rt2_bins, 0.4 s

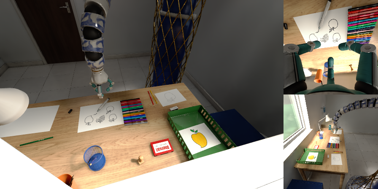R 840 -68 187, -1 0 -100, -11 99 0, 49, tips 0 -37 140, 26 15 133, -26 15 133. Camera 1209 386 686, -65 -35 -68, -50 86 4

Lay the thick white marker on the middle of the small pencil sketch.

0 112 100 75 128 128 134 175 128 128 130 127 127 128 129 127 128
